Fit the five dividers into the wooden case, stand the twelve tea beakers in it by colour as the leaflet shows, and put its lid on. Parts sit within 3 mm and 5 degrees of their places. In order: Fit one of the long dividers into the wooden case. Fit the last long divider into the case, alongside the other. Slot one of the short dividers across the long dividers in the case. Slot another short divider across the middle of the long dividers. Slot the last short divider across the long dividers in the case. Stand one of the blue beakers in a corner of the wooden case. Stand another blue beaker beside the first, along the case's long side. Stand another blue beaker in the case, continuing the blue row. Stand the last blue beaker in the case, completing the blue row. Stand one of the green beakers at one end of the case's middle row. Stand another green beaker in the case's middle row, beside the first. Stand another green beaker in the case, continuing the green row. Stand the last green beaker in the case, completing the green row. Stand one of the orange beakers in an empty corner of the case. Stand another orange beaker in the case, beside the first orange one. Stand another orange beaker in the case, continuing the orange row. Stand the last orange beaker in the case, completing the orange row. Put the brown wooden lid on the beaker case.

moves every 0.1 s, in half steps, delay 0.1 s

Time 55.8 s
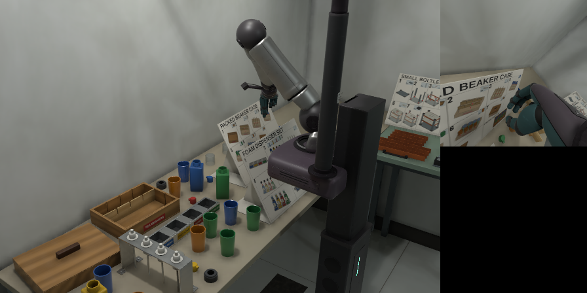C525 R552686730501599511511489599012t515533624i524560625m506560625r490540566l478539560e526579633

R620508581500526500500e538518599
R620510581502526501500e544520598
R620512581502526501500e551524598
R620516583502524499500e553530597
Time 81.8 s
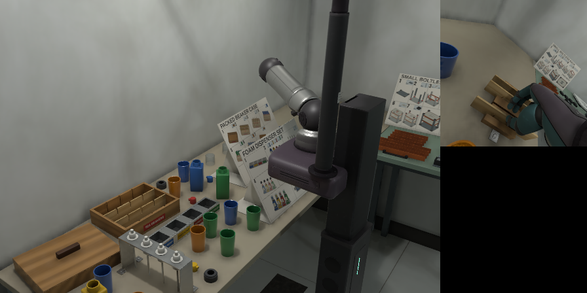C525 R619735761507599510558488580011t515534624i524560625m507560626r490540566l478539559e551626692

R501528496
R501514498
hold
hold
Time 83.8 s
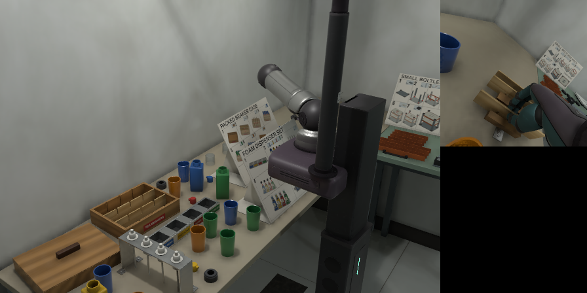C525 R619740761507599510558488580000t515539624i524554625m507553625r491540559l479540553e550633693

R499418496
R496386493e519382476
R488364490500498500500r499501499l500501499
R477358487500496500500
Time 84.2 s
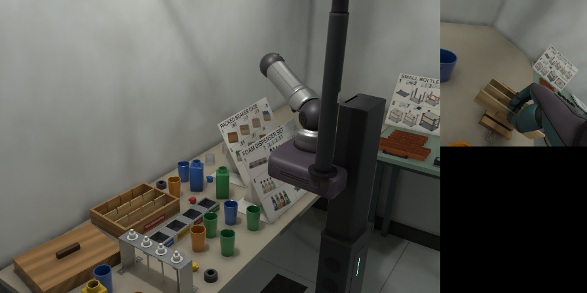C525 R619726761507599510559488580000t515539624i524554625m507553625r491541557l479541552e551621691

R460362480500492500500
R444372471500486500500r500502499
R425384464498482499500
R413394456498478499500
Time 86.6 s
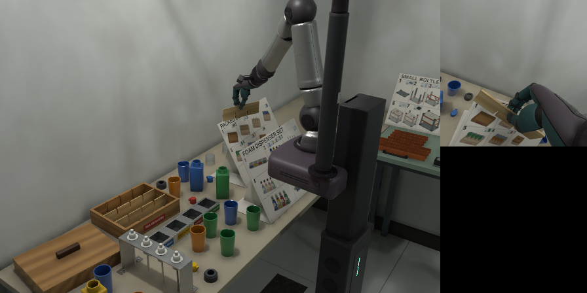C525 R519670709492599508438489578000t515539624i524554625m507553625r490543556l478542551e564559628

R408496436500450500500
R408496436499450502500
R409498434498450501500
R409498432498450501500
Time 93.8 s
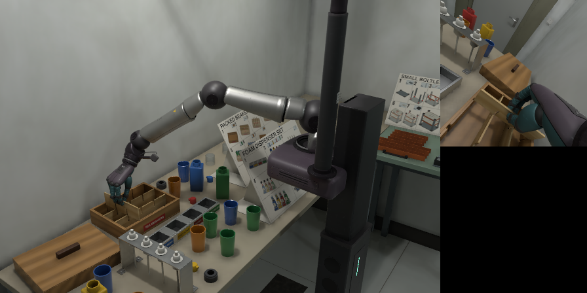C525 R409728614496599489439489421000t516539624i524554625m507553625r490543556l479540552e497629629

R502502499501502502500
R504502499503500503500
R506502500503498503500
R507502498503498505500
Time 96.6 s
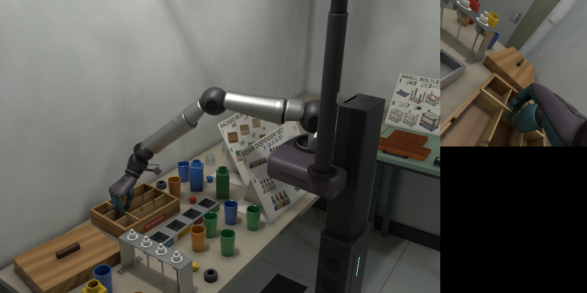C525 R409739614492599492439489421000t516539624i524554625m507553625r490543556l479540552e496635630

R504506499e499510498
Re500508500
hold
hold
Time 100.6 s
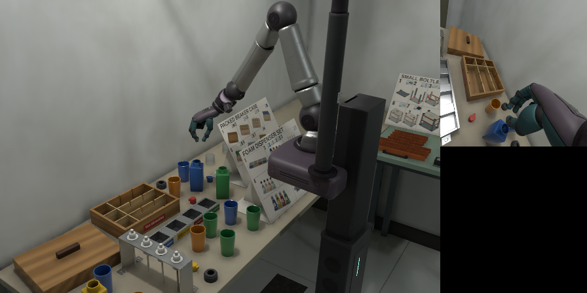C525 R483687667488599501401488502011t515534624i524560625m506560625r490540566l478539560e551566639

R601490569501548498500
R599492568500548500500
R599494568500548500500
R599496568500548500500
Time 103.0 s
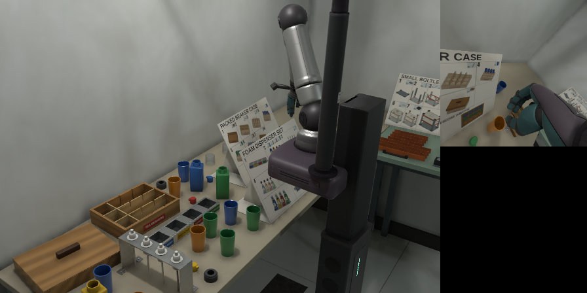C525 R583690741502599511513488598011t515534624i524560625m506560625r490540566l478539560e563570657

R611532578501540498500
R609536576502538501500
R607544575502536501500
R605552574502534499500
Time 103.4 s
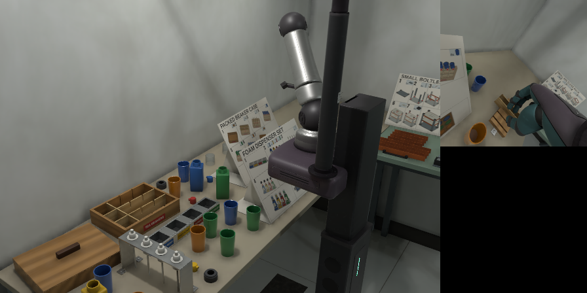C525 R602696754504599511536489593011t515534624i524560625m506560625r490540566l478539560e565579669

R600562571501530498500
R595572567501526498500
R585586560502522501500
R575600551502518499500
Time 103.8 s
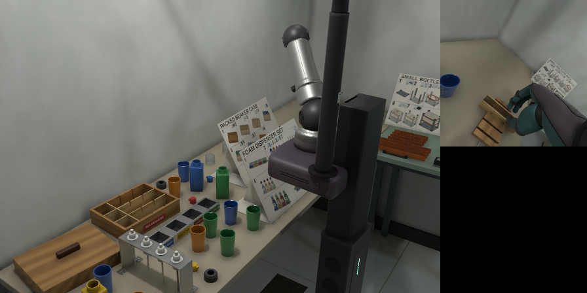C525 R619707767507599509552489585011t515534624i524560625m506560625r490540566l478539560e571593683

R556604537502514499500
R536598525
R521578512502504501500
R511558505
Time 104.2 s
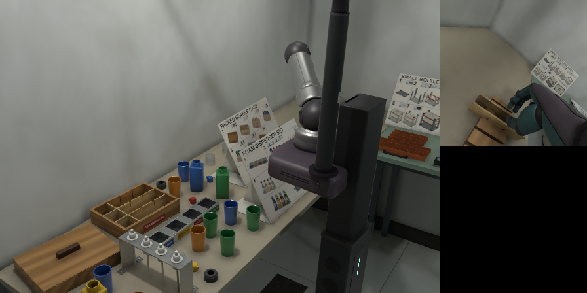C525 R628724773507599509558488581011t515534624i524560625m506560625r490540566l478539560e575611693

R504534499
R501516498
R499504498501500498500
hold
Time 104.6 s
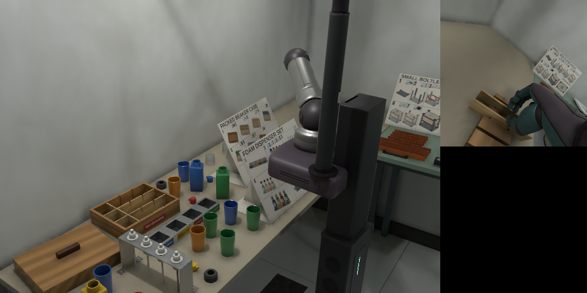C525 R629730774507599510558488580011t515534624i524560625m506560625r490540566l478539560e575618696

hold
hold
hold
hold
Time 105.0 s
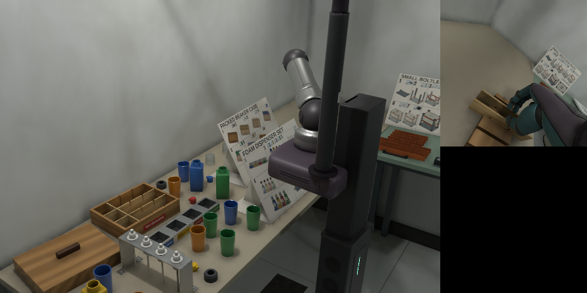C525 R629730774508599510558488580011t515534624i524560625m506560625r490540566l478539560e575619696

R499496496
hold
hold
hold
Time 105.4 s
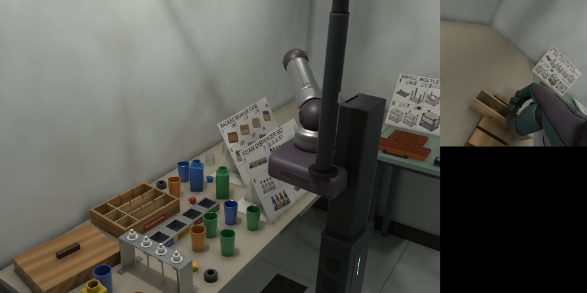C525 R629730774508599510558488580011t515534624i524560625m506560625r490540566l478539560e574618696

R499514496
R499530496
R499544496
R499546498
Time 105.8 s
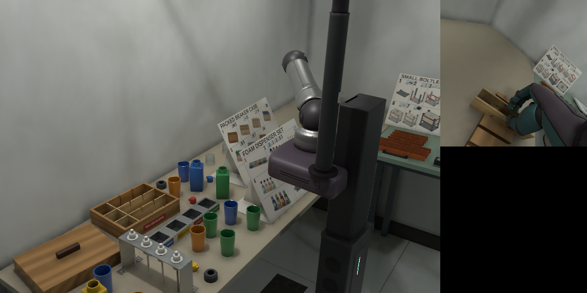C525 R629733774508599509558488580011t515534624i524560625m506560625r490540566l478539560e574620696

R499538496
R499528496
R501514498
hold
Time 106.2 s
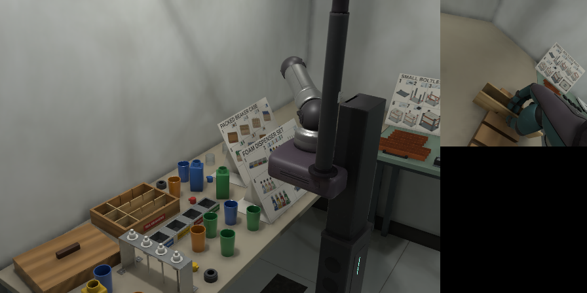C525 R628739773508599509558488580011t515534624i524560625m506560625r490540566l478539560e573626697

hold
hold
Rt500504500i500495500m500495500
hold
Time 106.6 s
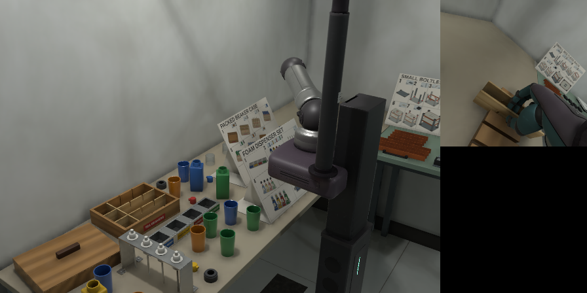C525 R629740774508599510558488580011t515534624i524560625m506560625r490540566l478539560e573627698

Rt500504500i499495500m500495500
Rt500504500i499495500m500495500
Rt500504500i500495500m500495500
Rt501504499i499498499m500498499
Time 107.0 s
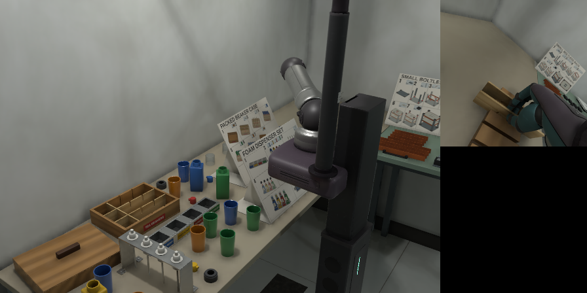C525 R628740774508599510558488580001t515537625i524554626m506554626r490540566l478539560e573627698

Rt501511496i499496498m499497497r500500497l501501498
Rt502516494i498494497m499495496
Rr500500497l501501497
Ri498492497m500492497r500500497
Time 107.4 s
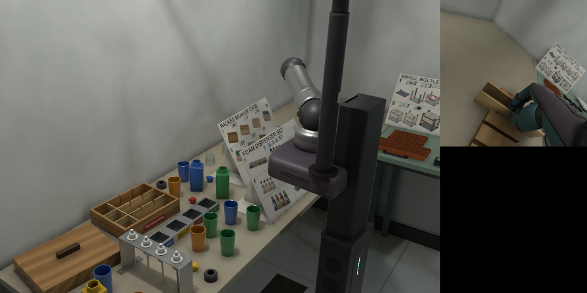C525 R628740774508599510558488580000t515539624i524554626m506554625r490540563l479539558e573627698

Rr500500497l500500498
Rr500500497l500500498
R499494498
R499480498t501515494r500501497l500501498
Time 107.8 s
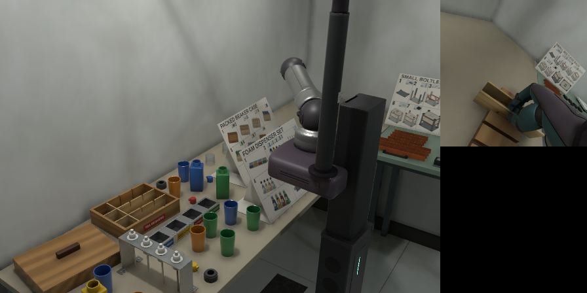C525 R629740774508599510558488580000t515539624i524553625m507553625r490540560l479540555e573627698

R499456498
R499420496l500501498
R497388495r499501498l500501498
R493366490
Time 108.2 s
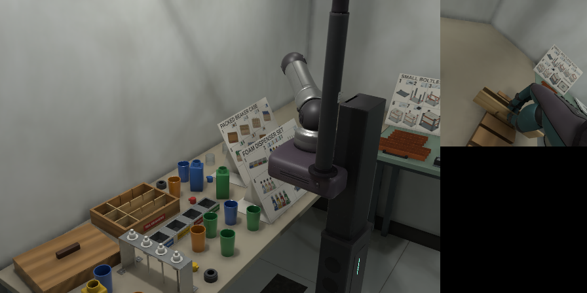C525 R628732773508599510558487580000t515539624i524553625m507553625r490541557l478541553e573622696

R484360485499498502500
R472364475499494502500
R457370469499490502500
R444378457500484500500
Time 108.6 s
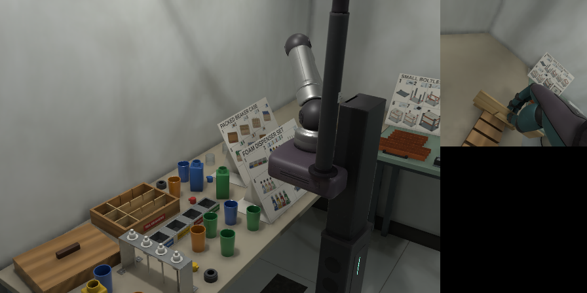C525 R625709771507599510557488581000t515539624i524553625m507553625r490542556l478542551e575602689

R430386448500480500500
R419400441500476500500
R413410435499474502500
R406420431499470502500
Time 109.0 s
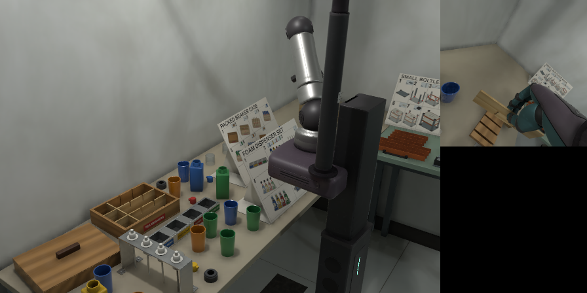C525 R613690763506599511547487587000t515539624i524553625m507553625r490542556l478542551e573584676

R402428428498466501500
R395438424498462499500
R394446421498460499500
R392454421499456502500
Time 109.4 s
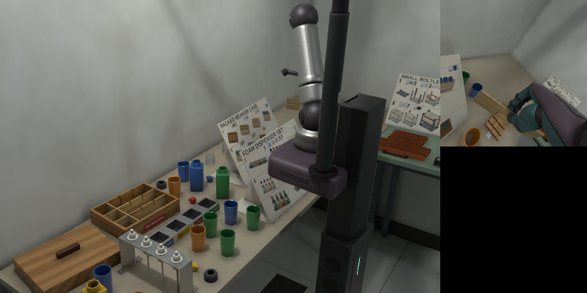C525 R597679751504599512529488595000t515539624i524553625m507553625r490542556l478542551e573570659

R392458421499454502500
R394464421499452502500
R393468423499452502500
R395474424499452502500
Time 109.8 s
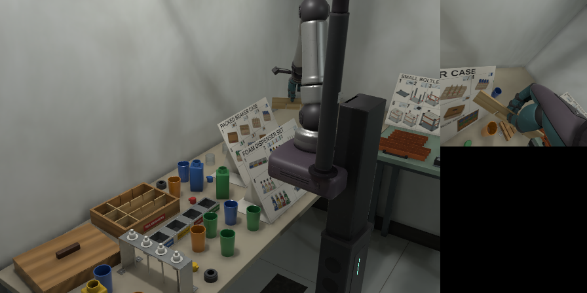C525 R579672738500599512504488599000t515539624i524553625m507553625r490542556l478542551e578562644

R397478426499450502500
R400482429499450502500
R401484432499450502500
R403486432498452501500
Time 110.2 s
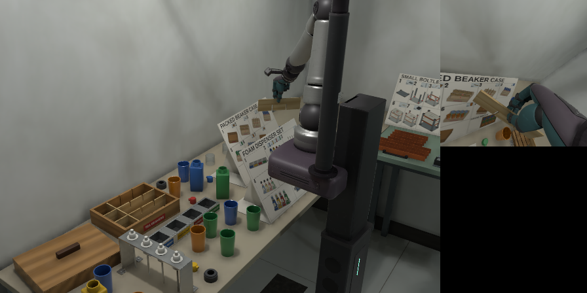C525 R561668726497599511476488596000t515539624i524553625m507553625r490542556l478542551e588559634

R403488434498452501500
R404490435499452502500
R406492435499450502500e572522517
R408492436499450502500e573526530
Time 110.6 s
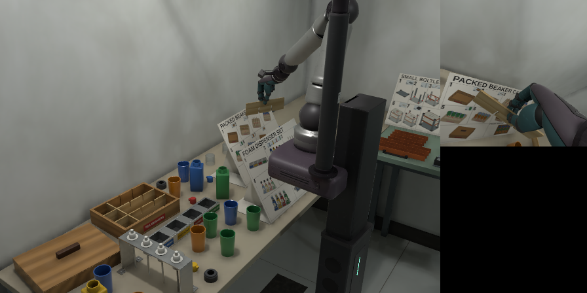C525 R545666714495599510450489586000t515539624i524553625m507553625r490542556l478542551e598560631

R410492438499452504500e567530540
R410494438499452504500e555532547
R410496436498452501500e544534557
R408498436498450501500
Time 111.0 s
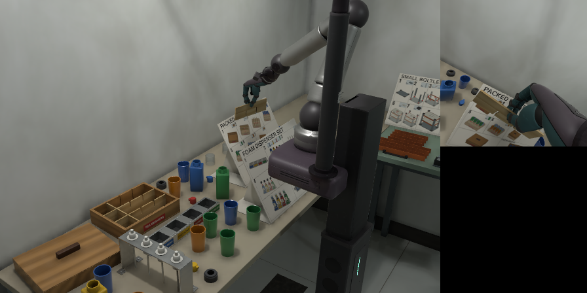C525 R529666704491599507428489568000t515539624i524553625m507553625r490542556l478542551e609564636

R410498436498452501500
R410498436499452502500t501514495m499492496r500501500
R410500436500452500500
R409502434500450500500
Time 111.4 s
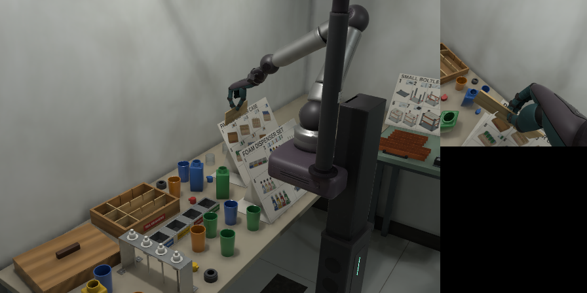C525 R514665693490599504412489546000t515539624i524553625m507553625r490542556l478542551e613570647

R407504433500450500500
R407504433499452502500
R407506433498452501500
R407508433498452499500
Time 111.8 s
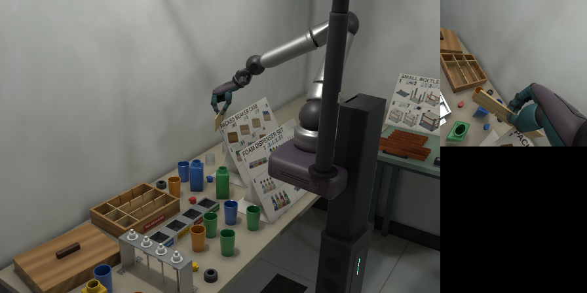C525 R498666682489599501402489518000t515539624i524553625m507553625r490543556l478542551e610577662

R405510433500452500500e432566591
R402512430500452500500
R400514427499452502500
R397516424499452502500
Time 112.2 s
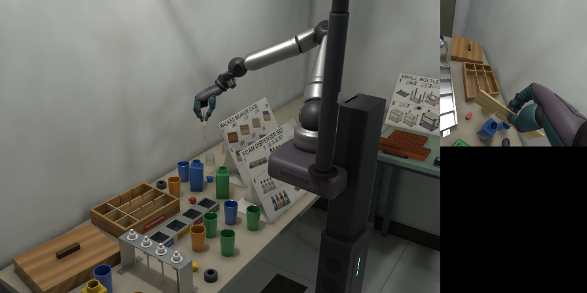C525 R482668671490599497401490490000t515539624i524553625m507553625r490543556l478542551e599587677

R395520424499452502500
R394524421500452500500
R392530421500454500500
R392536421500456500500e361588526
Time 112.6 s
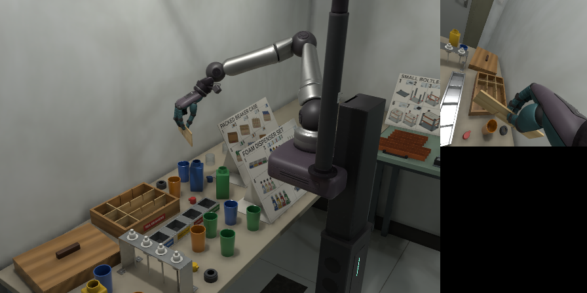C525 R464672658492599494408490463000t515539624i524553625m507553625r490543556l478542551e580600688

R392542421500458500500
R395550424500460500500
R398558427499464502500
R404568428499468502500
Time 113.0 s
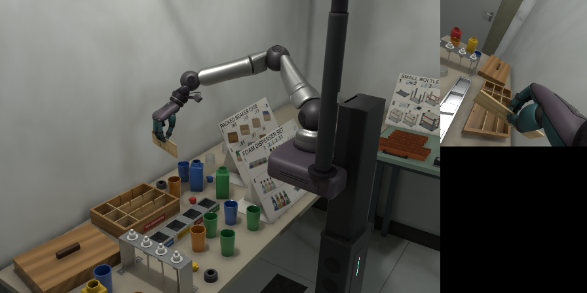C525 R445679645494600492419491442000t515539624i524553625m507553625r490543556l478542551e556614691

R409578432499470502500
R416588438500474500500
R424598445502478501500e403596453
R438610455502484501500e420598454
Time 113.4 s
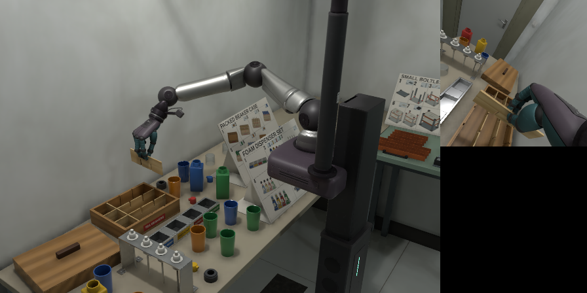C525 R430693634496599491431490429000t515539624i524553625m507553625r490543556l478542551e535628685

R452618463501488502500
R467614476499492502500
R482600484
R492576491
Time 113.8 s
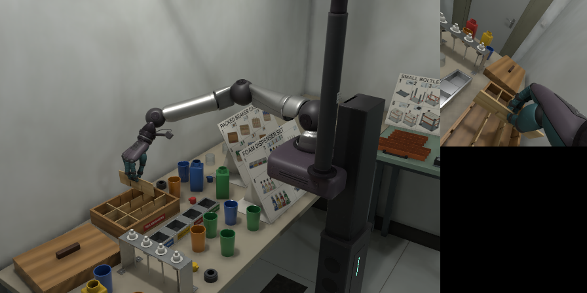C525 R421713628496599491436490424000t515539624i524553625m507553625r490543556l478542551e523644677

R499552496
R501528498
hold
hold
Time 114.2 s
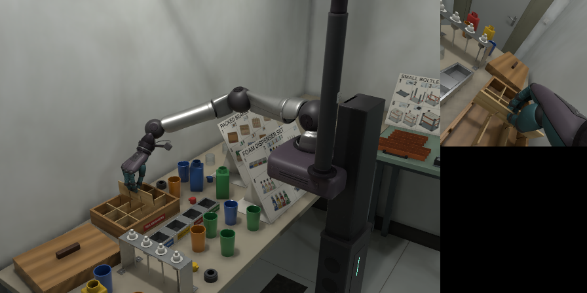C525 R420722627496599490436490424000t515539624i524553625m507553625r490543556l478542551e521651675

hold
hold
hold
hold
